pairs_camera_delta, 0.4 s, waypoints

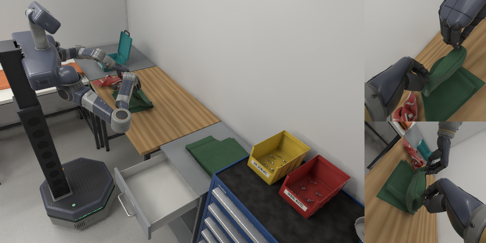R -304 -195 1586, 20 56 81, -38 -71 59, 0, tips 15 49 120, 22 59 126, 5 49 122, -13 50 122, -28 52 109. L -386 -275 1682, 9 75 66, -96 24 -14, 0, tips 17 -49 121, 23 -58 126, 4 -53 124, -13 -50 122, -28 -51 110. Base. Camera 1857, 8 -77 -63

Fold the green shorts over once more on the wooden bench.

R: position x=-30 y=+31 z=+0 rotation rx=+0.6 ry=+2.7 rz=-2.5 thumb thumb_x=+5 thumb_y=+27 thumb_z=-17 index index_x=-2 index_y=-27 index_z=-12 middle middle_x=+0 middle_y=-3 middle_z=-2 ring ring_x=+0 ring_y=+0 ring_z=+0 little little_x=+0 little_y=+0 little_z=+0 | L: position x=-28 y=+28 z=+0 rotation rx=+0.4 ry=+3.7 rz=-0.8 thumb thumb_x=+4 thumb_y=-28 thumb_z=-17 index index_x=-4 index_y=+24 index_z=-12 middle middle_x=+0 middle_y=+8 middle_z=-4 ring ring_x=+0 ring_y=+0 ring_z=+0 little little_x=+0 little_y=+0 little_z=+0 | base forward=+0 left=+0 turn_left=+0.0
